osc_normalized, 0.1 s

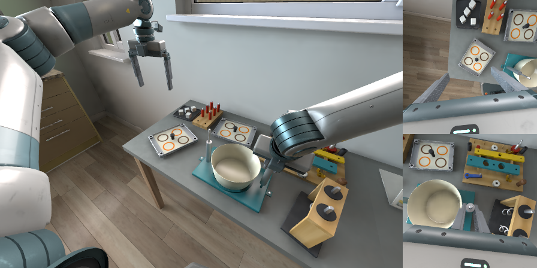R 497 -121 155, 42 -13 -90, -29 -96 0, 22. L 679 388 311, 0 0 -100, 0 -100 0, 128. Base. Head 16 41. Camera 137 24 572, 72 21 -66, 28 -96 0

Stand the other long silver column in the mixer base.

[-0.002, 0.001, -0.037, 0.000, 0.000, 0.000, 0.83, 0.000, 0.000, 0.000, 0.000, 0.000, 0.000, -1.00, 0.000, 0.000, 0.000, 0.000, 0.000]
